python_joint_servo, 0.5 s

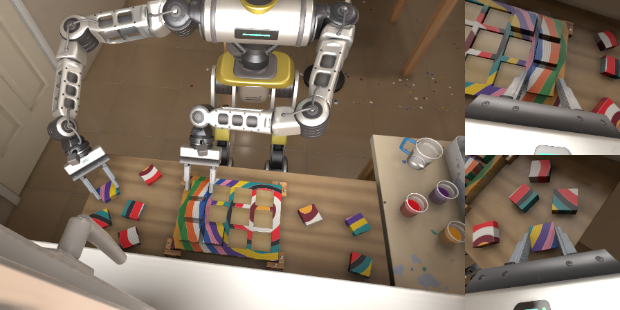R joints 50 82 -71 87 -55 42 -63, 470 -409 823, 47 47 -74, 71 -71 1, 49. L joints 76 -9 -101 87 -146 89 101, 445 -133 838, 67 -2 -74, -3 -100 0, 60. Torso joints 360. Base. Camera 842 13 1643, -54 -6 -84, -10 100 -2
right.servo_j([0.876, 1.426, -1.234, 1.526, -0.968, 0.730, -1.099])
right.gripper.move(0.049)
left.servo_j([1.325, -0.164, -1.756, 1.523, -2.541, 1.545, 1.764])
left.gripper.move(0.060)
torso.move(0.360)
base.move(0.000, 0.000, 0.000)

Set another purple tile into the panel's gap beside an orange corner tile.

right.servo_j([0.931, 1.470, -1.252, 1.769, -1.267, 0.622, -0.649])
right.gripper.move(0.039)
left.servo_j([1.383, -0.068, -1.706, 1.651, -2.487, 1.640, 1.802])
